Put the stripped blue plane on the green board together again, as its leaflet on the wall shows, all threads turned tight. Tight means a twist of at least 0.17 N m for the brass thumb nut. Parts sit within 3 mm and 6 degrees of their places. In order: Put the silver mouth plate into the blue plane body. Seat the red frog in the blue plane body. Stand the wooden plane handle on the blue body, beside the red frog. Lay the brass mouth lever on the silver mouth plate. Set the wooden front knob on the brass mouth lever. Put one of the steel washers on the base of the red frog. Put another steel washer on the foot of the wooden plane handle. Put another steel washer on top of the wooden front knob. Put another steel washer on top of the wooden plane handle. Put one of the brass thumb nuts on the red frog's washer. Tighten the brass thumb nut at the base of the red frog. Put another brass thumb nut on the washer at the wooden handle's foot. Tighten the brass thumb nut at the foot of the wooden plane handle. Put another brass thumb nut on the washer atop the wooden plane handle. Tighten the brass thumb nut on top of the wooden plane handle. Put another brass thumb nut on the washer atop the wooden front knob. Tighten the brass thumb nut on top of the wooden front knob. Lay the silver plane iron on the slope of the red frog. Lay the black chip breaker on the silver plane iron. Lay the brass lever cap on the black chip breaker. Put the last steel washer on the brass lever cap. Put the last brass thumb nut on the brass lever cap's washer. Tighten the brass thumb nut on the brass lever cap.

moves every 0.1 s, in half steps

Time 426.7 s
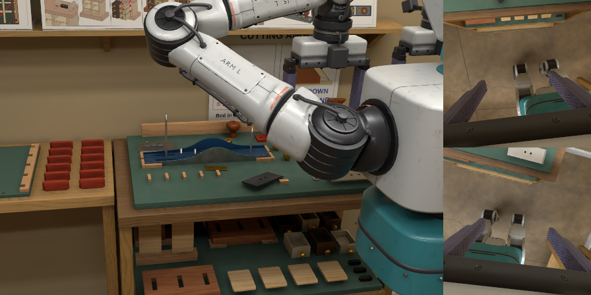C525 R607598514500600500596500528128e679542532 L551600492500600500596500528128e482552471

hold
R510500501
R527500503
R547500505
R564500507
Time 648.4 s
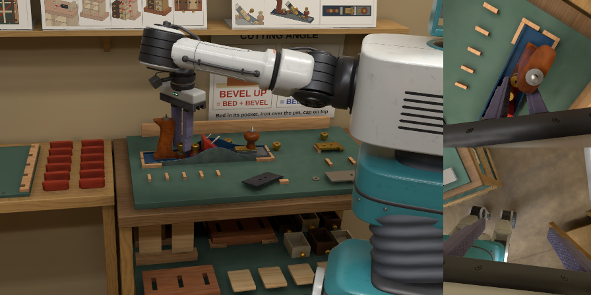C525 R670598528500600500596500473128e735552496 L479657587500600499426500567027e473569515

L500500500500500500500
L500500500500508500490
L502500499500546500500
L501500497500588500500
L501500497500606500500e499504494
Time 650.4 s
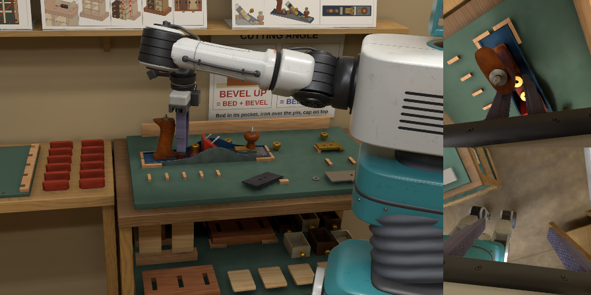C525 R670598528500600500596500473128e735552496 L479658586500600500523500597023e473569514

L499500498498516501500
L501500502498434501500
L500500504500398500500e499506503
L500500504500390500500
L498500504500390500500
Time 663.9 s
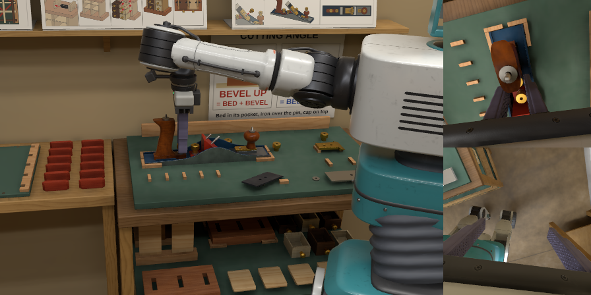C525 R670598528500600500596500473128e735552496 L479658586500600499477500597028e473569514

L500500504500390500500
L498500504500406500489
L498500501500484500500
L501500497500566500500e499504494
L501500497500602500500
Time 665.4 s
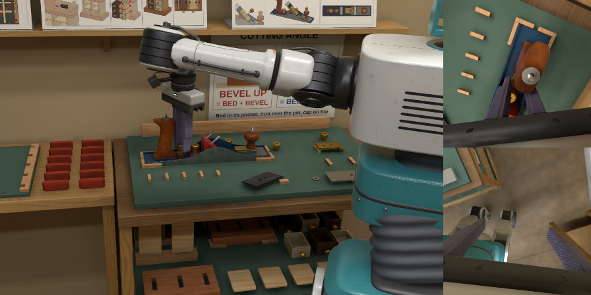C525 R670598528500600500596500473128e735552496 L479658586500600499434501575023e473569515

L502500499500566500500
L501500497500602500500
L501500497502610499500
L500500496500610500500
L500500496500594500510e499504494
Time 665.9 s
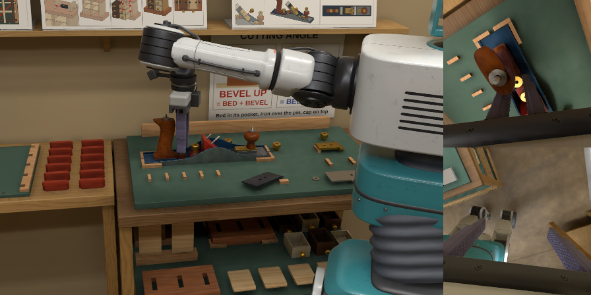C525 R670598528500600500596500473128e735552496 L479658586500600500523500597023e473569514

L500500500500516500505
L501500502500434500500
L499500503500398500500
L500500504500392500500
L500500504500390500500
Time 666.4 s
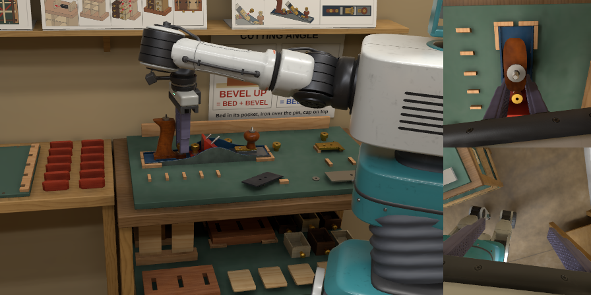C525 R670598528500600500596500473128e735552496 L479658586500600500457500590028e473569515

L498500504500406500489
L498500501500484500500
L501500497500566500500
L500500496500602500500
L500500496500610500500e499502494
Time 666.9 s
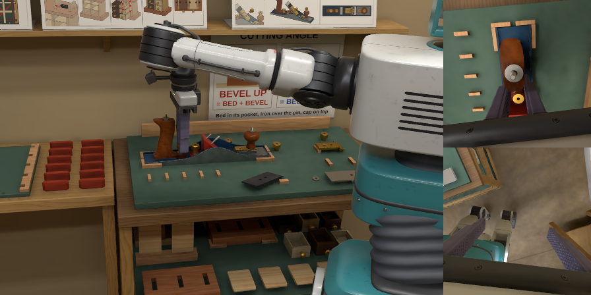C525 R670598528500600500596500473128e735552496 L479658586500600500483500598024e473569515

L500500496500610500500
L501500497500594500510
L502500499499518498505
L501500502500436500500
L499500503500398500500
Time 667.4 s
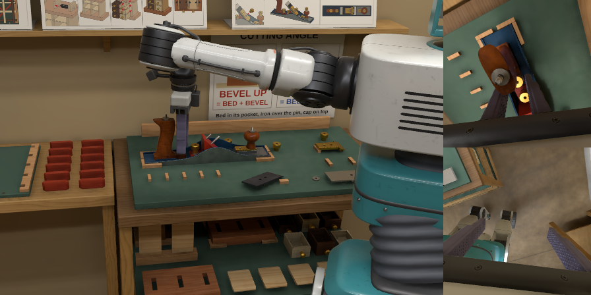C525 R670598528500600500596500473128e735552496 L479658586500600500508500600033e473569514

L500500504500392500500
L500500504500390500500e499508503
L498500504500398500500
L497500502500438500500
L500500500500478500500
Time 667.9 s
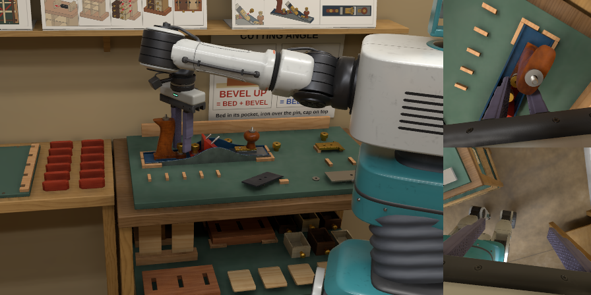C525 R670598528500600500596500473128e735552496 L478658587500600499426500567028e473570515

hold
L500500500
L500500500500508500484
L499500498500542500500
L501498497500578500500
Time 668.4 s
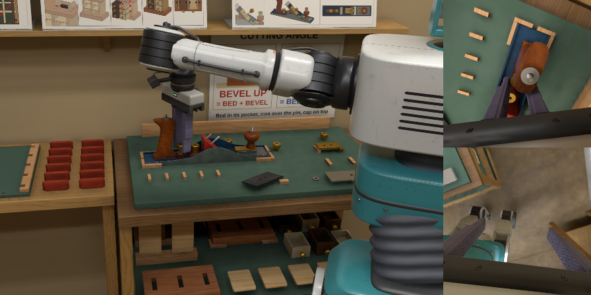C525 R670598528500600500596500473128e735552496 L479658586500600500442500582028e473570515

L501498497500594500500
L501498497500596500500
L501500497500596500500
L501500497500592500500
L501500497500558500500
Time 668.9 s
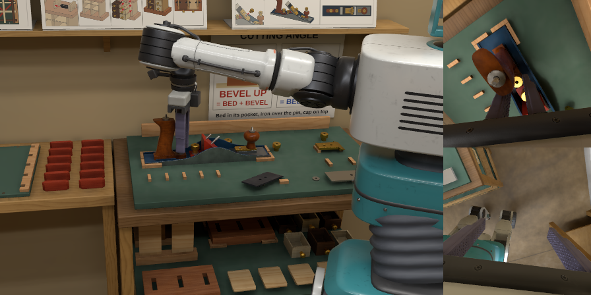C525 R670598528500600500596500473128e735552496 L479658586500600500524500597023e473569514

hold
hold
L500500500500502500500
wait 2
L500500500500516500500
L499500498500530500510
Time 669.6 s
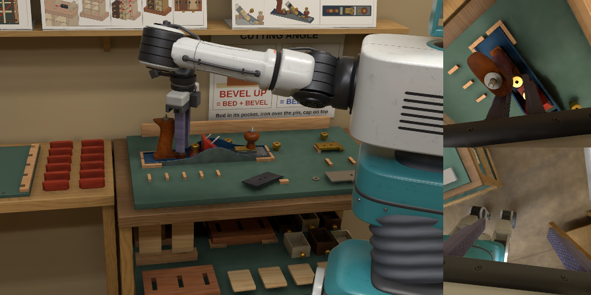C525 R670598528500600500596500473128e735552496 L479658586500600500532500595023e473569514

L499500498500524500505
L502500499498504501500
L501500502498456501500
L500500504500412500500e499508503
L500500504500394500500
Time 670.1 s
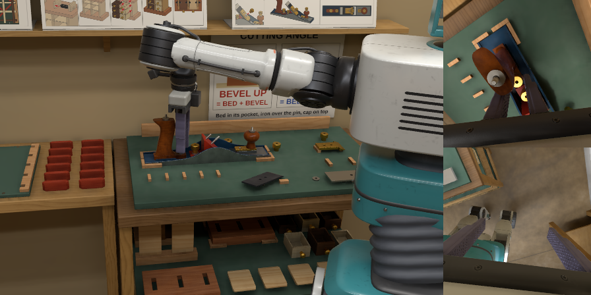C525 R670598528500600500596500473128e735552496 L479658586499600499518501598028e473569514

L500500504500392500500
L498500504500390500500
L498500504502404499484
L500500500502478499500
L500500500500556500500
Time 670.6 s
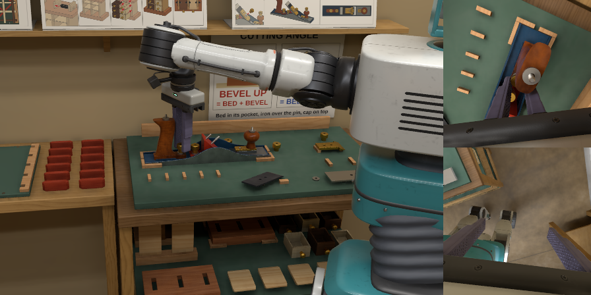C525 R670598528500600500596500473128e735552496 L479658587500600500436500577023e473569515

L501500497500592500500
L501500497500600500500
L498500497500600500500
L500500496500590500500e499504498
L501500497500558500500
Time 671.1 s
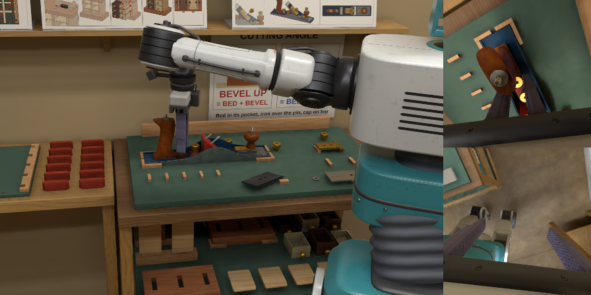C525 R670598528500600500596500473128e735552496 L479658586500600500519500598024e473569514

hold
hold
L500500500
L500500500500504500500
L500500500500516500500
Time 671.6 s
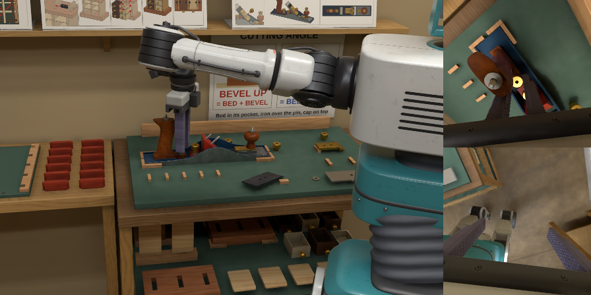C525 R670598528500600500596500473128e735552496 L479658586500600500530500595023e473569514

L499500498500528500500
L499500498500522500500
hold
L502500499
hold
L502500499498502501510
L502500499498502501506
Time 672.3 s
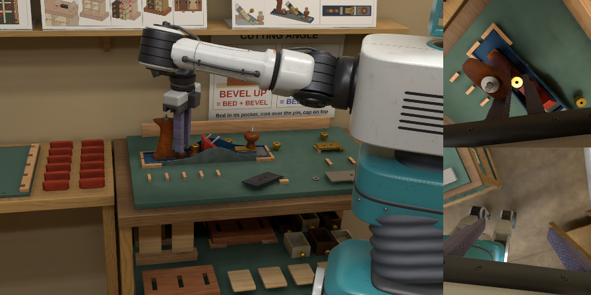C525 R670598528500600500596500473128e735552496 L479658586500600500540500592023e473569514

hold
L500500500500502500500
hold
hold
L500496500
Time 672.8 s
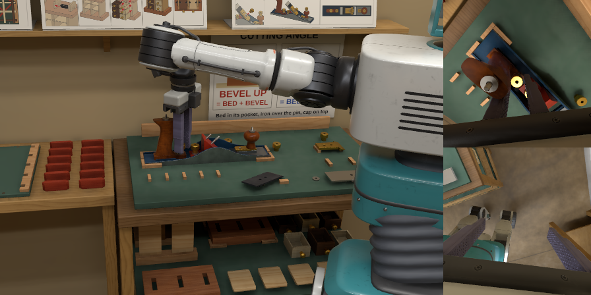C525 R670598528500600500596500473128e735552496 L479658585500600500541500591029e473569514

L498486501
L498476501500498500500
L506470503503498501500
L520468507504500502513
L547464517506504506500
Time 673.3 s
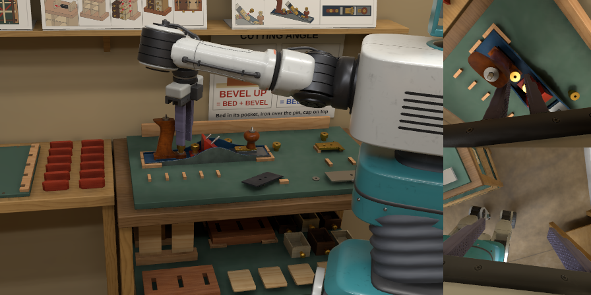C525 R670598528500600500596500473128e735552496 L481652586499600501541499591029e473568512

L573462527507508508500
L588466532507512508500
L593472534506512506500
L594476535506512506500
L594478535507514508500
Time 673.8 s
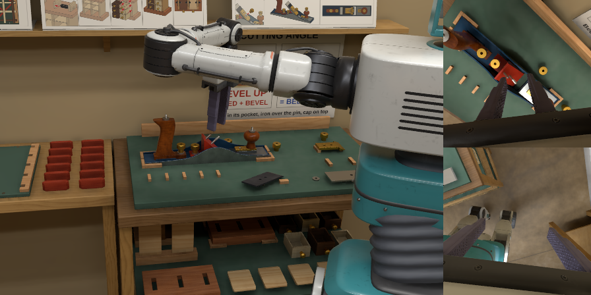C525 R670598528500600500596500473128e735552496 L504643595492599508550497587042e474574523

L596482534507514508500
L598488533508516509500
L597496536506516510500e541546587
L596500539506516510500
L596508539506516510500
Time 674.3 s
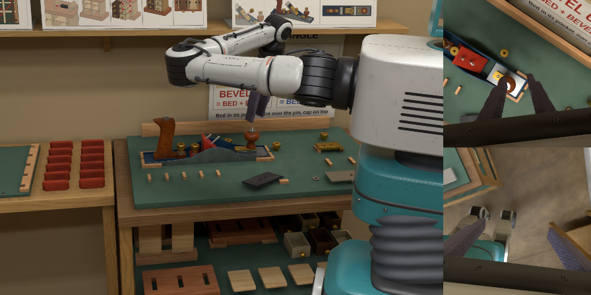C525 R670598528500600500596500473128e734552496 L531640605485598516563497578042e485587547

L595518537506516510500
L594524535505512509500
L594524535506510506500
L594526535505510504500e580520558
L594528535503508505500e580500555
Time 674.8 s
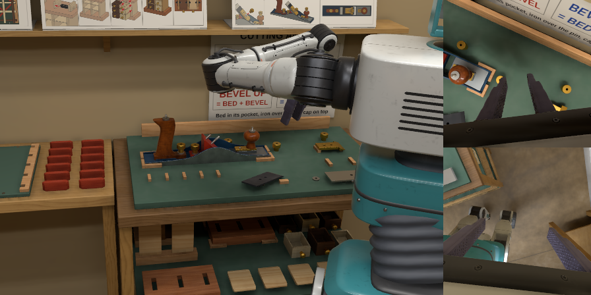C525 R670598528500600500596500473128e734552496 L557646615479595522571499570042e506596566

L594526535503506505500e584500549
L594524535504506502500e586506540
L584522530503504501500
L570520524503504501500
L551516521
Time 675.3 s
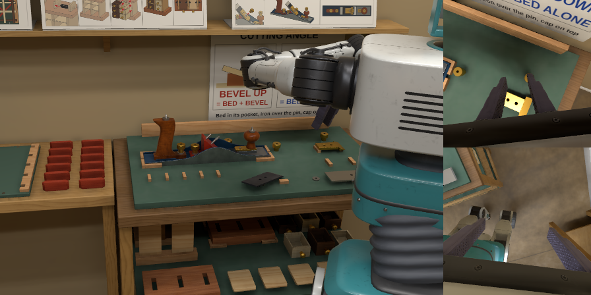C525 R670598528500600500596500473128e734552496 L581652624476594525574501567042e529597577

L537510516
L520504507
hold
hold
hold
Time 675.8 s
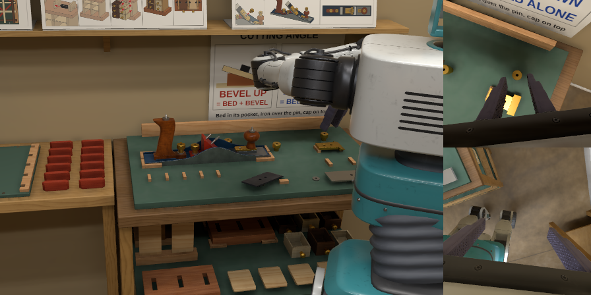C525 R670598528500600500596500473128e735552496 L586654626477594525575500567042e534598578

L496512505500500500492
L493522508
L492528509
L492530509
L492528509
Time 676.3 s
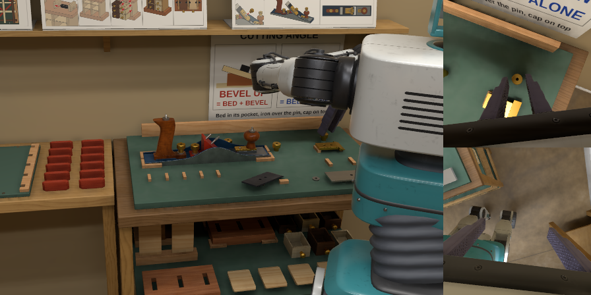C525 R670598528500600500596500473128e735552496 L584659628477594525574501567034e533600577

L494522506
L497514502
L499508503
hold
hold
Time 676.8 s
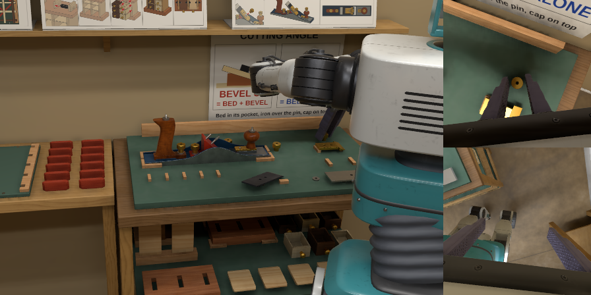C525 R670598528500600500596500473128e735552496 L584663629477594525575500567034e533602577

L500498500500500500466
hold
L500500500
hold
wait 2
L500498500
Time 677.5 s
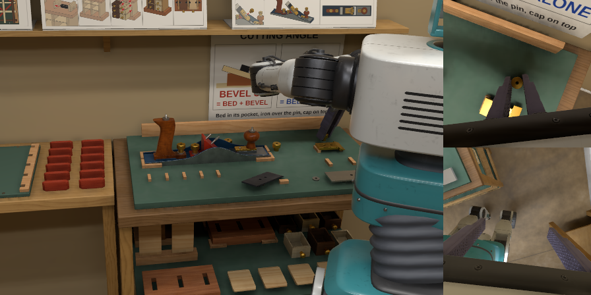C525 R670598528500600500596500473128e735552496 L584663629477594525575500567023e533602577

L500490500
L500478500
L500470500
L500470500
L500480500
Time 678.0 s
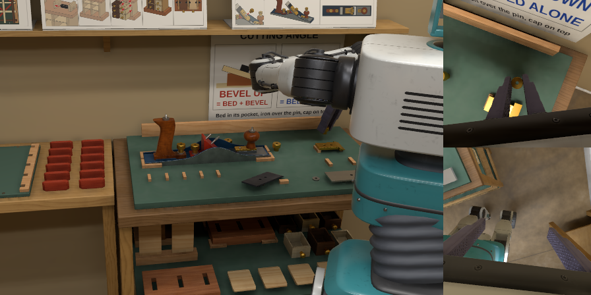C525 R670598528500600500596500473128e735552496 L584657629477594525575500567023e532600577

hold
hold
hold
L484496493
L464492486499500503500
L436486477499498503500e441488486
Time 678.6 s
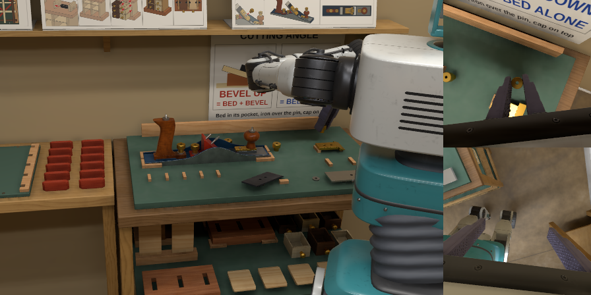C525 R670598528500600500596500473128e735552496 L580655627476594525575501567023e529599577

L416480470498496501500e421484476
L408478468497494499500e416486467
L408478465498492501500e418486462
L407478464498492501500e423482459
L408474465498494501500
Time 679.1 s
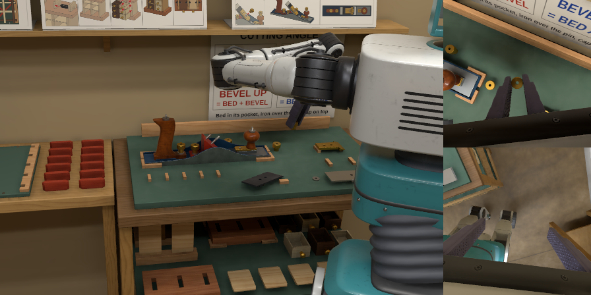C525 R670598528500600500596500473128e735552496 L555650618475594524571501570023e506595567

L408474465498494501500
L408474465500492500500
L408474465500492500500
L410472464498492501500
L411472466498492501500
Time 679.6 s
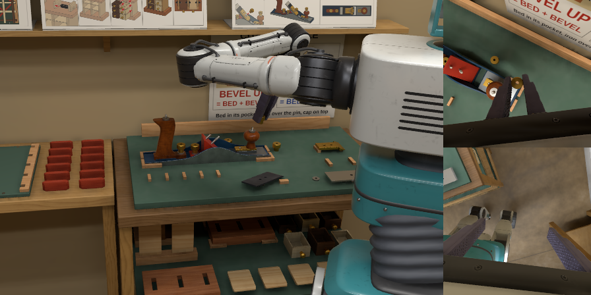C525 R670598528500600500596500473128e735552496 L530642609474594522566501575023e487587550

L411472466500492500500
L409472467500492500500
L409474467498492501500
L410474464498494501500
L410474464500494500500
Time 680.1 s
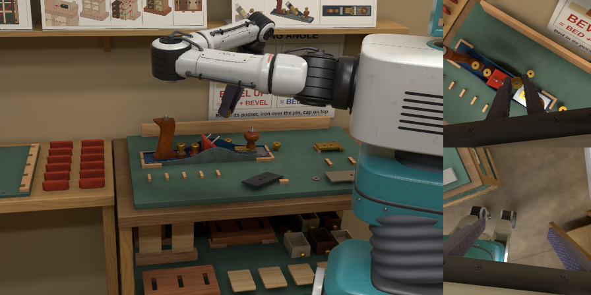C525 R670598528500600500596500473128e735552496 L505635599472594520561501579023e475578528

L408476465501494502500
L408478465501494502500e487476422
L408480465500494500500
L409482467500494500500
L418486471498494501500
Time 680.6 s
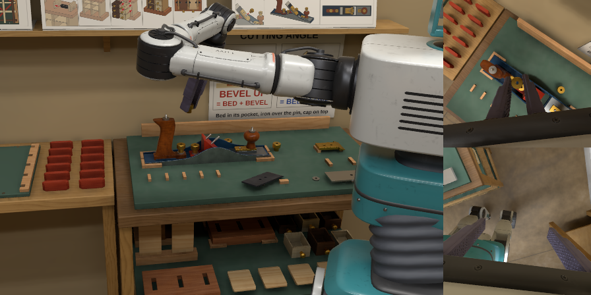C525 R670598528500600500596500473128e735552496 L479629589471594519557500582023e472570506

L431488477
L448492482500498500500
L464496486
L482498492
hold
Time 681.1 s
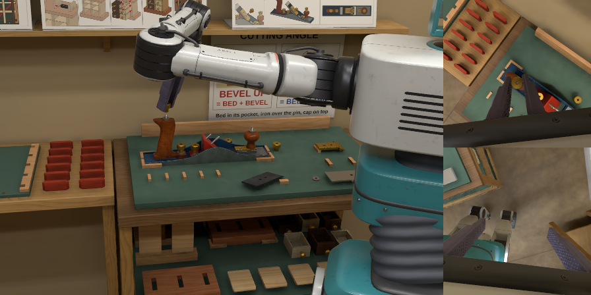C525 R670598528500600500596500473128e735552496 L467627585471594518555500583023e473568498

hold
hold
L502502499
L502506499
L502508499
L502506499
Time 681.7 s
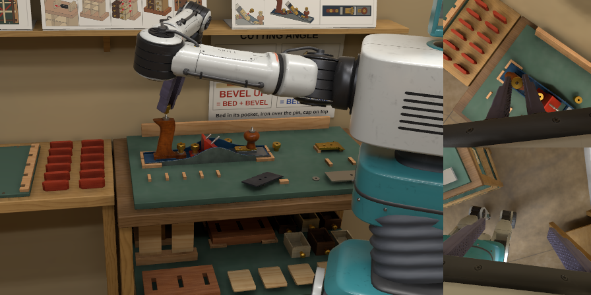C525 R670598528500600500596500473128e735552496 L467628585471594518555501583023e473568498

L500506500
L500506500
L500506500
L500506500
L500506500
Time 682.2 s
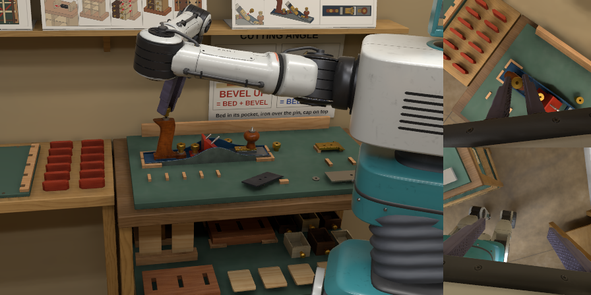C525 R670598528500600500596500473128e735552496 L467630584471594518555501583023e473568498

L500506500
L500504500
hold
hold
L501502502502500499510
L501502502500500500505
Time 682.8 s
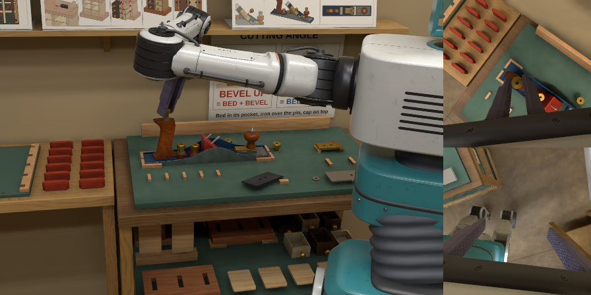C525 R670598528500600500596500473128e735552496 L467631584471594519555500584023e473567498

L501502502500500500500
hold
hold
hold
L499500498497500495500
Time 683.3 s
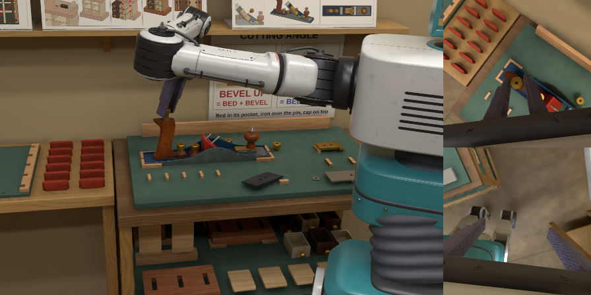C525 R670598528500600500596500473128e735552496 L467631584472594518555500584028e473568498

L499500498489500485500
L500500500484500477500
L502502499483500475500
L502502499483500475500
L502502499483500475500
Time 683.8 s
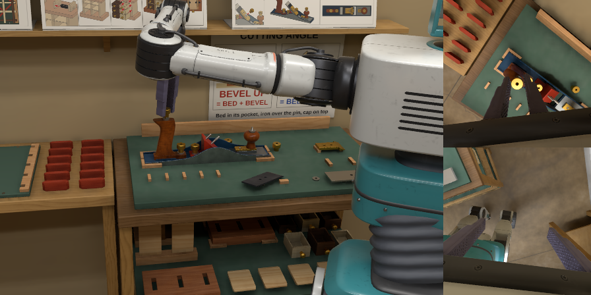C525 R670598528500600500596500473128e735552496 L467631584493600504555500583028e472570505

L502500499488474479500
L502500499497428490500
L500500500500400500500e499506503
L500500500500392500500
L501500502500442500489
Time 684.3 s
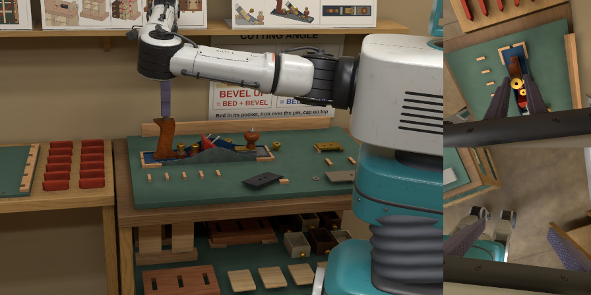C525 R670598528500600500596500473128e735552496 L468631584500600500486500599028e472571510

L500500500500532500500
L500500500500596500500
L499500498500616500500
L499500503500616500500
L499500503500616500500
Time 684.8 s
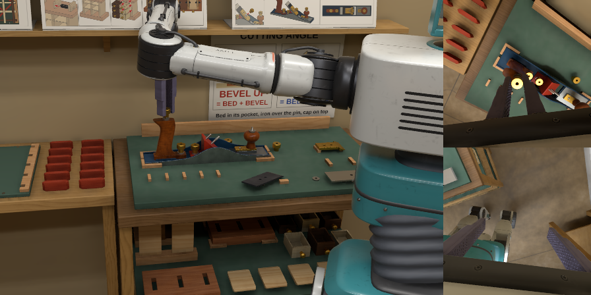C525 R670598528500600500596500473128e735552496 L468631584500600499570501572023e472571510

L499500503500616500500e500506496
L498500501500616500500
L498500501500618500500
L498500501502618499500
L498500501502616499500
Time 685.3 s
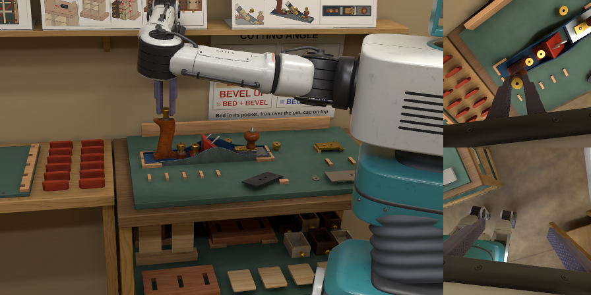C525 R670598528500600500596500473128e735552496 L468631584500600500595500468023e472571509

L498500501500616500500
L498500501500616500500e499508503
L497500502500616500500
L497500502500564500510
L497500502501468502505
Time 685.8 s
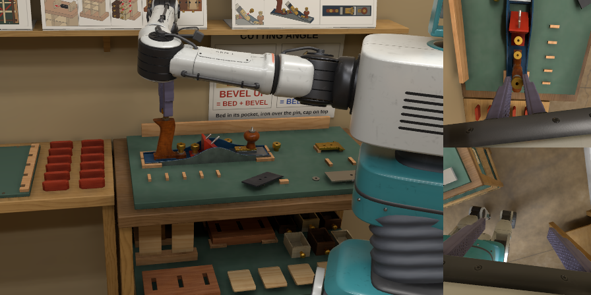C525 R670598528500600500596500473128e735552496 L468631584500600499543499410023e472572510

L497500502501404502500
L497500502501384502500
L498500501500380500500
L500500500500382500500e500502500
L500500500500382500500
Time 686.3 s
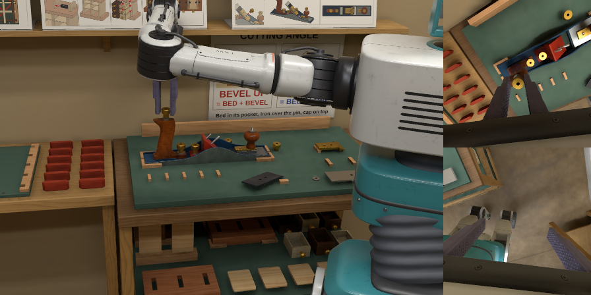C525 R670598528500600500596500473128e735552496 L468631584500600500600500497028e472571510

L500500500500384500500
L500500500500384500500
L500500500500384500500
L500500500500384500500e500504496
L502500499500382500500
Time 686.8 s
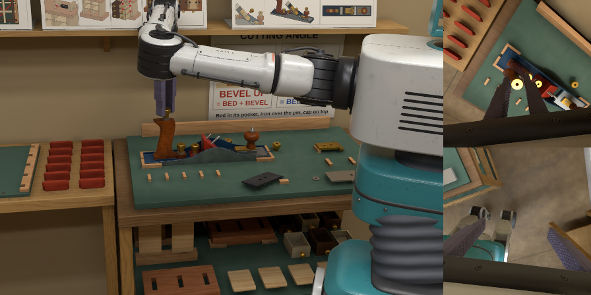C525 R670598528500600500596500473128e735552496 L468631584500600500546501589028e472571510

L502500499500382500500
L500502500500384500500
L500500500502412499500
L500500500502458499500
hold
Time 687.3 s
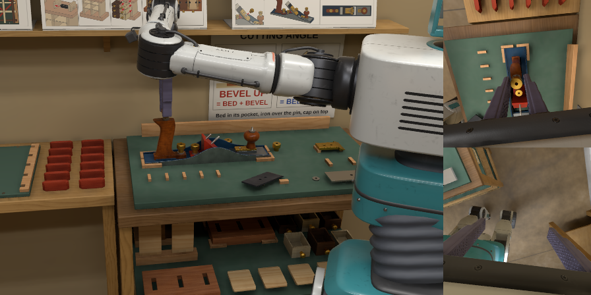C525 R670598528500600500596500473128e735552496 L468631584500600500473500596028e472570509

hold
L500500500498550501489
L500500500498600501500e499508503
L500500500500616500500
L500500500500616500500
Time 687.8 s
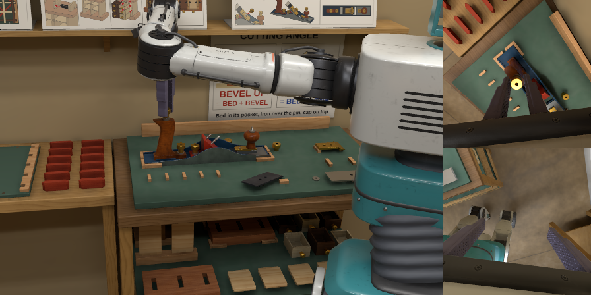C525 R670598528500600500596500473128e735552496 L468631584500600499542501591023e472571510

L500500500500616500500
L501500502500616500500
L500500500500616500500
L500500500500616500500e499506503
L498500501500616500500
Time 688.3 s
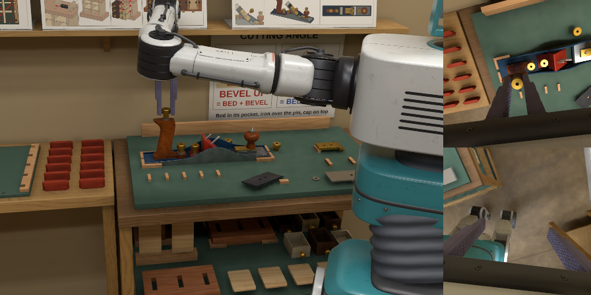C525 R670598528500600500596500473128e735552496 L468631584500600500600500502023e472571509

L498500501500618500500
L498500501500618500500
L497500499500616500500
L497500499500616500500
L496500500500600500510e499506503
